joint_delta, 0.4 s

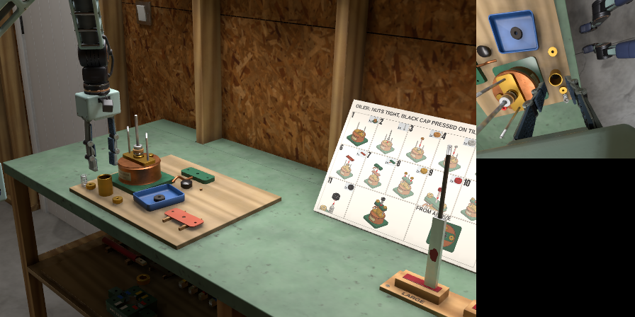R joints 21 42 42 118 -46 38 -37, 443 102 110, 0 0 -100, -100 1 0, 48. Torso joints 427. Base. Camera -304 -1131 650, 66 66 -36, 70 -71 0

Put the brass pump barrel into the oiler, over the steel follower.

R487513483499486486511500 B500500500
